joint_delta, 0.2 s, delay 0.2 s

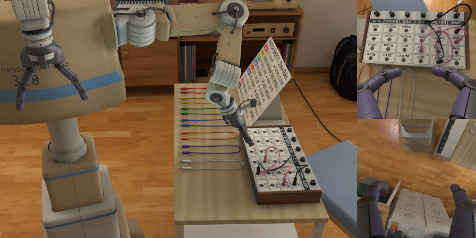R joints 142 -12 -95 79 -84 52 92, 284 11 1239, 0 0 -100, 0 100 0, 126, tips 0 -74 146, 0 74 147. L joints 67 95 -106 124 -67 -49 -70, 158 611 899, 5 52 -86, 99 -15 -3, 50, tips 0 34 131, 0 -33 131. Torso joints 580. Base. Camera 1145 78 1732, -79 22 -57, 28 96 -2

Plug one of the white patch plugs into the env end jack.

R501499498497500502498500 L555601526590500747424498t500499499i500503499 T499 B500500500
